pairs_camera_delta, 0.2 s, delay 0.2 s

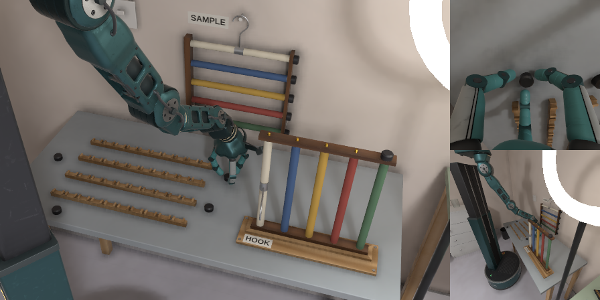R 13 70 1499, -2 77 64, -79 38 -48, 37, tips 0 -26 152, 23 13 152, -23 13 152. Base. Camera 1759, 2 -76 -64

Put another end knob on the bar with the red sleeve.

position x=-1 y=+5 z=+4 rotation rx=+0.1 ry=+0.1 rz=-0.1 grip=+1 thumb thumb_x=+0 thumb_y=+0 thumb_z=+0 index index_x=+0 index_y=+0 index_z=+0 middle middle_x=+0 middle_y=+0 middle_z=+0
